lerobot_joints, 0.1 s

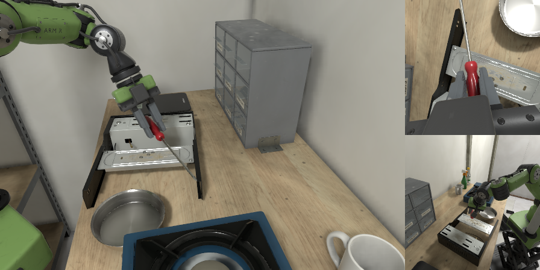R joints -83 45 22 71 67 44 67, 148 478 999, 43 4 -90, -38 -90 -23, 24. Torso joints 192. Camera 563 84 1335, -48 69 -54, 83 56 -2
{"j1.pos": -83.5, "j2.pos": 45.3, "j3.pos": 21.9, "j4.pos": 70.7, "j5.pos": 66.9, "j6.pos": 44.3, "j7.pos": 67.1, "grip.pos": 25, "t1.pos": 192.1}

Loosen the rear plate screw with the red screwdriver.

{"j1.pos": -81.8, "j2.pos": 45.2, "j3.pos": 23.4, "j4.pos": 65.9, "j5.pos": 66.3, "j6.pos": 45.0, "j7.pos": 71.5, "grip.pos": 0, "t1.pos": 192.1}
